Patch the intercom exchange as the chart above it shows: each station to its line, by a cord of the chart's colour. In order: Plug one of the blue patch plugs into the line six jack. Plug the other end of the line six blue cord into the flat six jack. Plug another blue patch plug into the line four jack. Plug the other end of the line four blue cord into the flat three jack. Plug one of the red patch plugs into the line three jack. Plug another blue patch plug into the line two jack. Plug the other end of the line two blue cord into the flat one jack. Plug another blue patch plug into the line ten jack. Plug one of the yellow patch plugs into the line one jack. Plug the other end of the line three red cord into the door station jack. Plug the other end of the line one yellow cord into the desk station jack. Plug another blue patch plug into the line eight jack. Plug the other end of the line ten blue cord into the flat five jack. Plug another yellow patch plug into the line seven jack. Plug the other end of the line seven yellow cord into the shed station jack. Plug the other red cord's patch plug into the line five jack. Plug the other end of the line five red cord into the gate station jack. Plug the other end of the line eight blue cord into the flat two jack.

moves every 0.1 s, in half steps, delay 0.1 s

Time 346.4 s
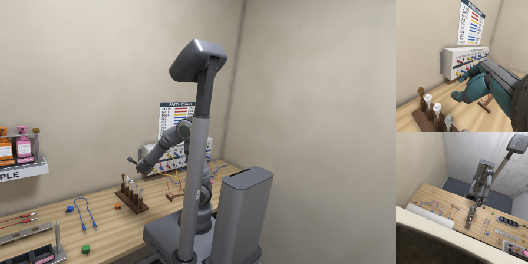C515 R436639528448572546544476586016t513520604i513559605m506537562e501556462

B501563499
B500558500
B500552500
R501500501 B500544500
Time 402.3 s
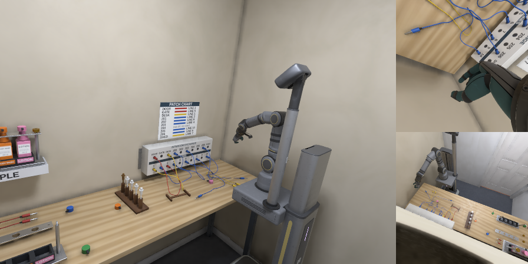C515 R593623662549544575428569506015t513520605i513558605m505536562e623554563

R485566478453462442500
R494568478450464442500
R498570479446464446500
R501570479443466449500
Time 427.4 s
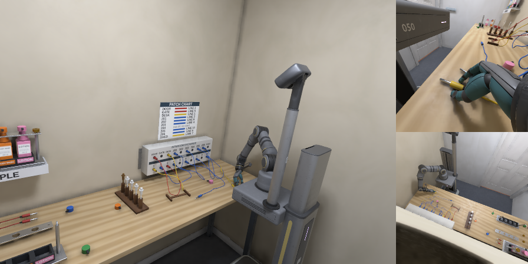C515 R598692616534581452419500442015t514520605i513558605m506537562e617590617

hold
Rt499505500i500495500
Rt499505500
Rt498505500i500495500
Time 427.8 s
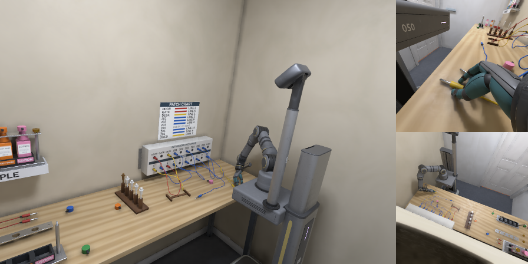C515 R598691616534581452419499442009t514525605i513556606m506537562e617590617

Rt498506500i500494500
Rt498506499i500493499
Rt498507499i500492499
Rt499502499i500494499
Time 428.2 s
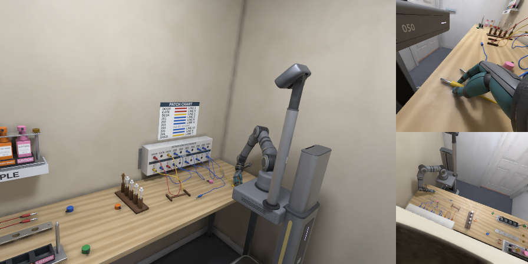C515 R598691616534581452419499442003t514529605i513554606m506537562e617590617

Rt500507498i501490497
Rt500513495i502485494m500500497
Rt501517493i503481492
Ri503482493
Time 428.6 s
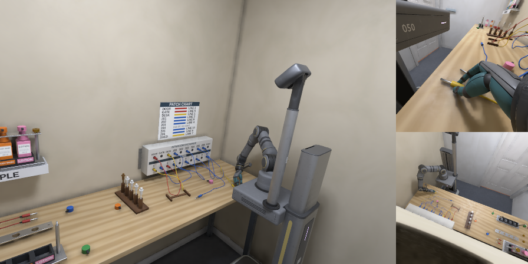C515 R598691616534581452419499442001t514531605i513552606m506537561e617590617

Rm500500497
hold
Rt500516494m500500497
hold
Rm500500497
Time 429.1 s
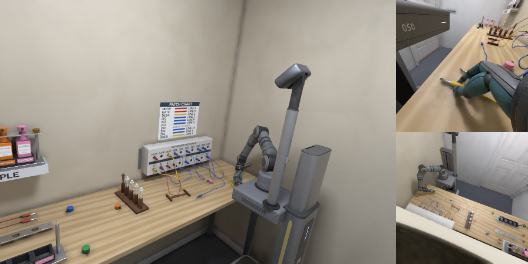C515 R598692616534581452419500442001t514531604i514552605m506537556e617590617

hold
hold
R501484501m500501498
R500462503503502500500
R495430514510514498500
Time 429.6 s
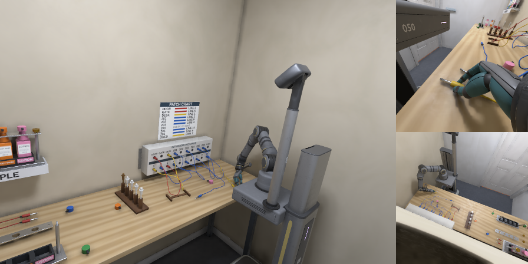C515 R598691616534581452419500442001t514531604i514552606m506537553e617590617

R488408527520532499500t501511496i501487496
R482400549528548499500t501507498i500491498
R475400564533560500500
R470410579533568500500i501491497m500500501
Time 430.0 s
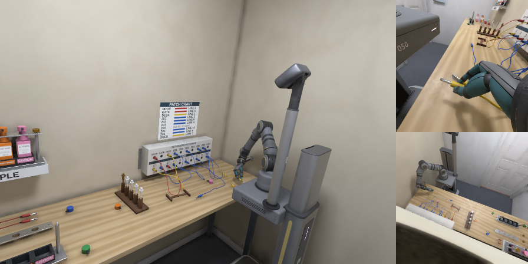C515 R596678621527586456410506456002t513530604i513552606m506538552e620579610

R466418586528574502500
R464428587524576504500
R466434589520578505500t501509497
R466438586517578508500t502511497i502489497
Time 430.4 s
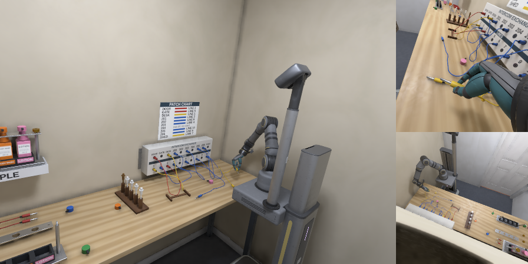C515 R591666634511592462401509494002t513530605i513552606m506538553e623569600

R467442584513578510500t501513496i502488496
R469444583510578512500t501514495i502486495m500500499
R469446583506578514500t501515494i502484494
R468446580503580517500t501517493i503483493
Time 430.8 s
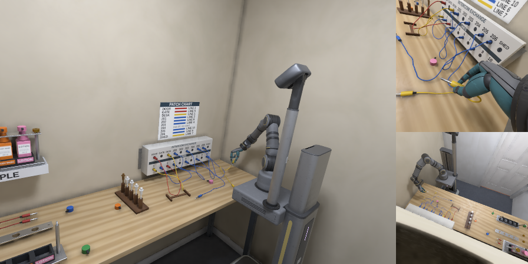C515 R585657647492594468407504536001t514531605i513552606m506538553e624565595

R467446579502580518500
R461444573501578520500i503483494
R452444565498576523500
R435444543494576524500
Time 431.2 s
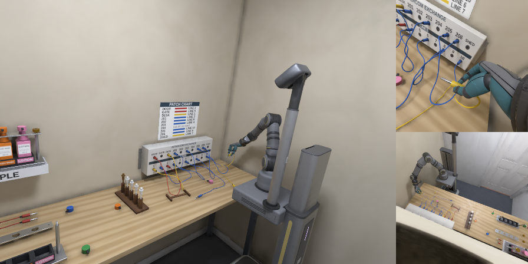C515 R579648660471593477430496571001t514531604i513552606m506538552e624562591

R420448515489574526500
R410460479482574525500
R408474446477572525500
R410486418472572523500
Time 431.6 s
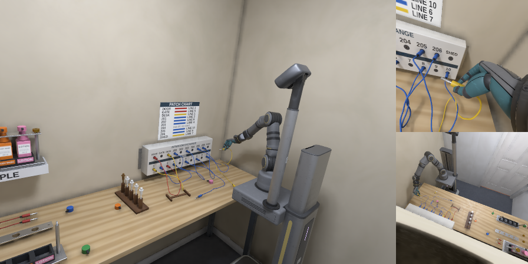C515 R566640662452587487464494593001t514531604i513552606m506538552e621559585

R415496404472570521500
R427502409475558515500
R441508423478546509500
R451510435480536506500e482494467
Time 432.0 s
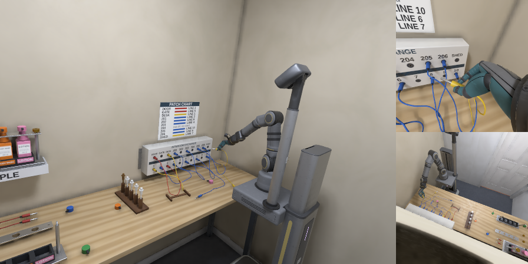C515 R552639649439579495499505600001t514531604i513552606m506538552e619556574

R454512443483532506500t501511496i502487495
R443522441483536503500t500507498i501491497
R424542434480548501500
R409570436477558495500m500500501
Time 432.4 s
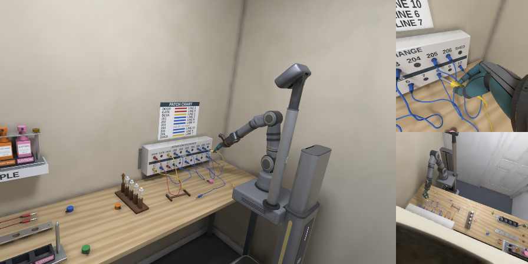C515 R545641640436577499517515597002t514530605i513552606m506538552e616555569

R404596453477568489500
R407610482480570486500t501510497i502490497
R411608510486570489500t501512496i502488496
R420594529491560495500t501513496i502487496
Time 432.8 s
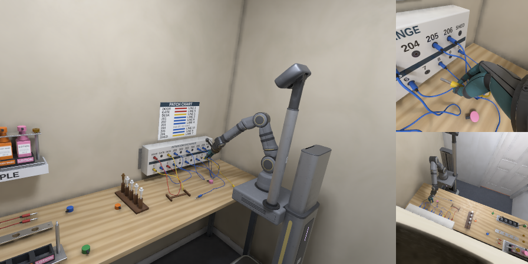C515 R530655634442581511550525583002t513530605i513552606m506538553e603560578

R431572542497546500500t501515495i502485495
R445550544501530501500t502516494i503484494m500500499
R457532539501518501500t502517493i503483493
R471518531t502514495i503485495
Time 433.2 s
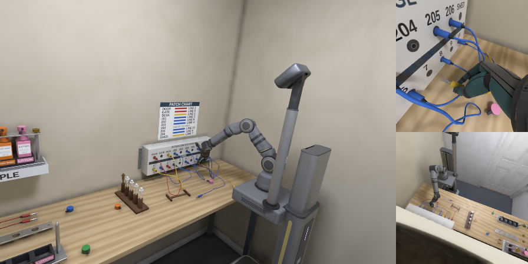C515 R519667640447582523569526568001t513531605i513552606m506538553e586574587

Rt501509497i501490497
R493502510t501507498i501492498
Rm500500501
Ri501491497
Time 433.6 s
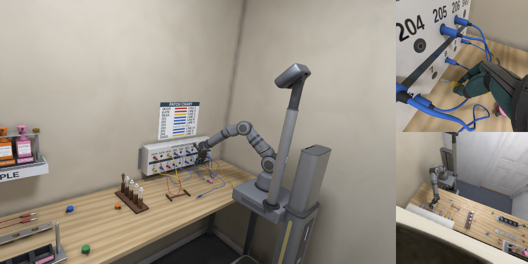C515 R516669643448582524571526566002t514530605i513552606m506538552e583579589

hold
hold
hold
R493498507504502504500
R488496513507504507500
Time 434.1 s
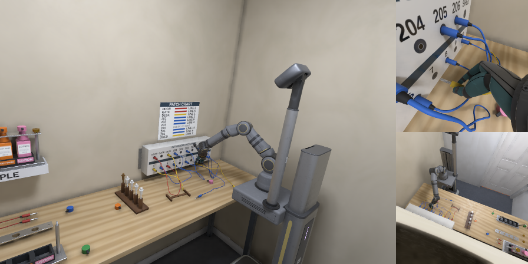C515 R516668643448582524571526566002t514530605i513552605m506538553e583579589

R485496516
R486498515504504504500
R486500515
R488500516
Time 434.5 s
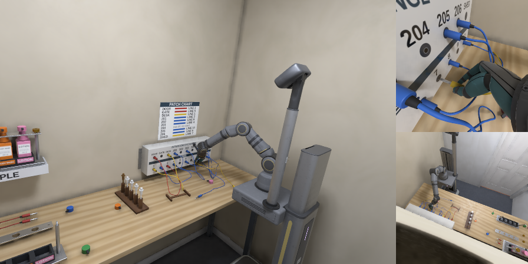C515 R514668645446579528571525566002t514530605i513552605m506538553e582580589

R489498514
R492500512
R493498510
R495500509
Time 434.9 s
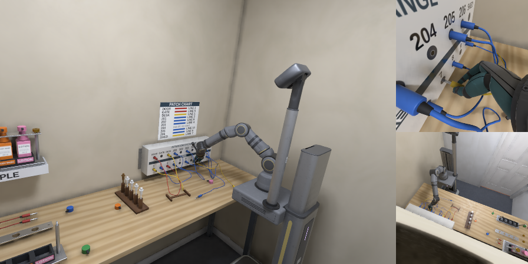C515 R512668647446579529571525565002t514530605i513552605m506538553e581582590

R495498509
R493498507
R493500507t502509497
R493500507t502511496i502489497
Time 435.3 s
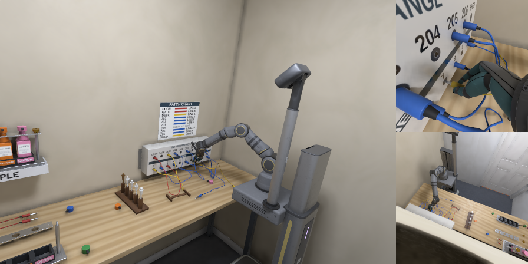C515 R512668648446579529572525565002t513530605i513552605m506538553e580583591

R495500509t502513495i502487496
R495498509t502514495i502486495
Rt503515495i503484494
Rt503516494i503482493
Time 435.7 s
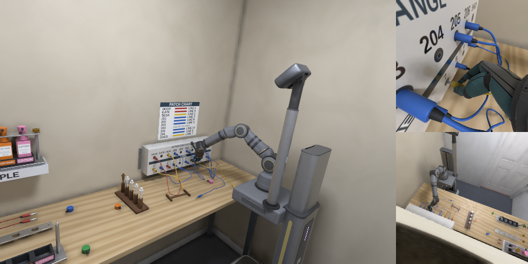C515 R511668649446579529572525565001t513531604i513552606m506538553e580584591

hold
Ri503483494m500500499
hold
hold
R501500501
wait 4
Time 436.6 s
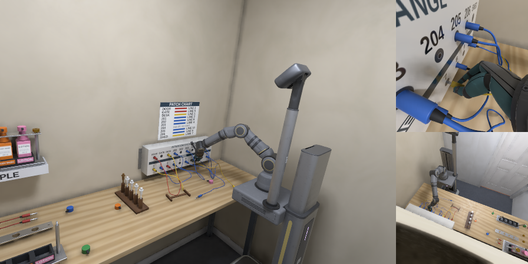C515 R511668649446579529572525565001t513531604i513552606m506538552e580584591

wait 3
Rt502512496i502488496
Rt501503499i501496499
R497498503t500499500i500501500
Rt500499500i500501500
Rt500498500i500502500
Rt500498500i500502500
Rt500493500i500505500m500499502
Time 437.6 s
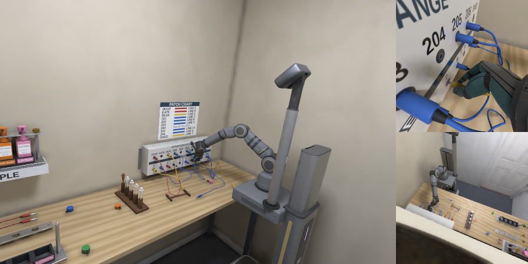C515 R510668649446579529572525565005t513529605i513554606m506538552e580584591

Rt500492500i500506500m500499505
Ri500503500
Rm499500505
Rm499500505
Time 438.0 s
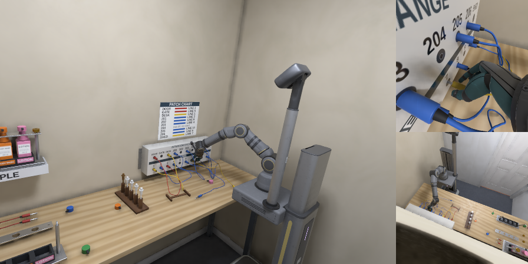C515 R510668649446579529571525565014t513522605i513560606m506536556e580584591

Rm500500505
R504500498501500501500m500500502
R511502491507502507500m500500502
R521506481515504514500m500500501
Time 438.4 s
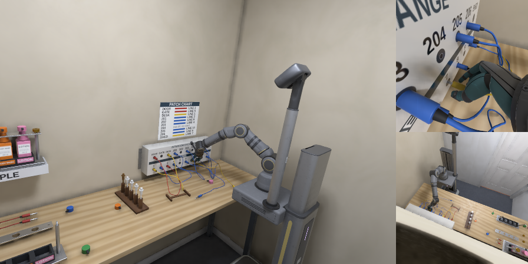C515 R510668649446579529571525565015t513520605i513559606m505536562e580584591

R526506475518504519500
R525508477519504521500
R519504485
hold
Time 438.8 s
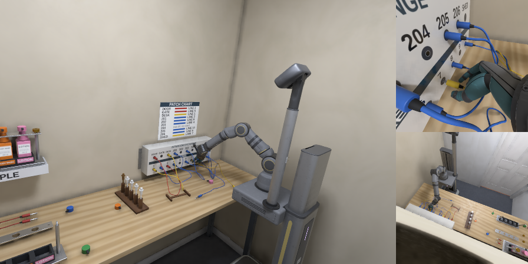C515 R513669646440572536571526566015t513520605i513559606m505536562e580581587

hold
R503500500
hold
hold
Rt500504500i500495500
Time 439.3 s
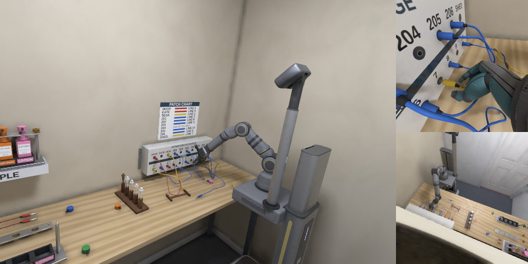C515 R514669645438568539570526566015t513520605i513559606m505536562e580580585

Rt500505500i500493500
Rt500505500i500493500
Rt500504500i501493500
Rt500504500i501493500
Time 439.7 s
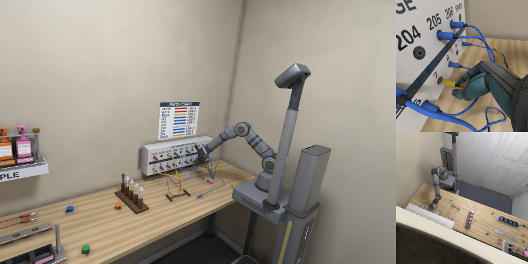C515 R514669645438568539570526566007t513525605i513553606m505536562e580580585

Rt500505500i501493500
Rt500505500i501492499
Rt500505500i500498499
R499500501t500501500i500496499
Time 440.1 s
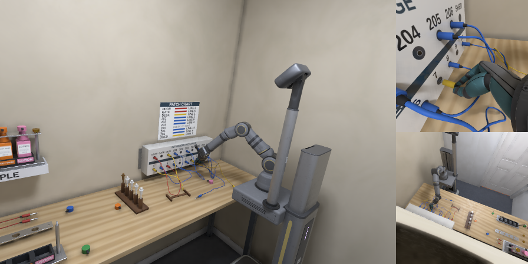C515 R514669645438568539570526566000t513530605i514546606m505536562e580580585

R495500506t500508497i501489496m500500499
R490500513t501514494i503483493m500500497
R486498517t502519492i504478490
R482498522501500501500t502518493m500500497
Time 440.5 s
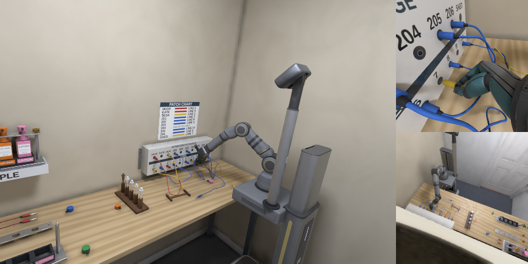C515 R514669646438569539570526566000t512531604i514544606m505536560e579580585

R478498523m500500497
R478498523
R481498520m500500497
R485498516
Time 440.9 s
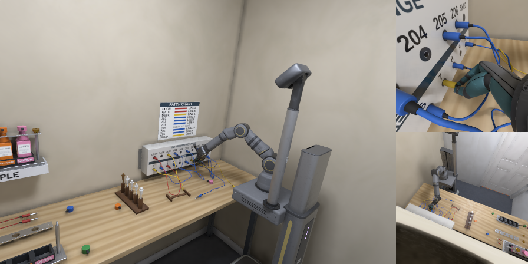C515 R512669648438569539571526566000t512532604i514544606m505536557e579582587

hold
R486496515501500501500m500500498
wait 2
R488496513m500501499
R495496506t503514495i503483493m500501500
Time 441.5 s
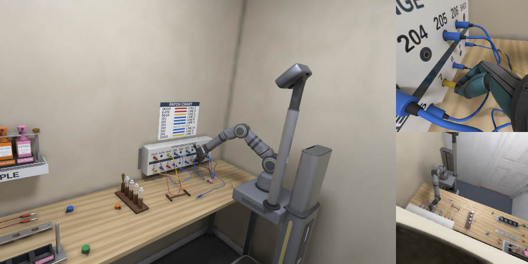C515 R512669648439569539571526566000t511532604i514544606m505537554e578583587

R503496497t502503498i501496498m500500504
R505498494t501492500i499510499m500498507
R505496494t501489500i499514499m500499507
R510490493t501489501i499514499
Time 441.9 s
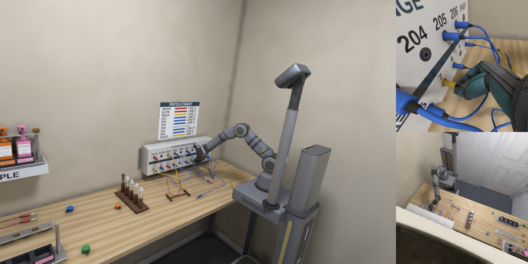C515 R512669648438568539571526566002t512528604i513549605m505536559e579582586

R514482488t500494501i499508500
R523474478500494497500i500502500m500501501
R532468469498486496500
R539466465497470489500
